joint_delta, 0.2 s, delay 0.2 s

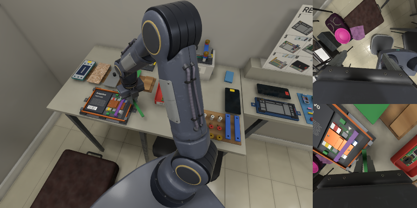R joints -22 35 -27 105 -7 43 10, 452 -212 58, 0 0 -100, -9 -100 0, 12. L joints 24 -13 5 87 -18 98 -23, 276 406 365, 0 0 -100, 0 -100 0, 110. Torso joints 532. Base. Head -36 56. Camera 30 -42 674, 46 -33 -83, -59 -81 0

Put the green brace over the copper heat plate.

R443618447345612567803488 L500499499500500500499500 B500500500
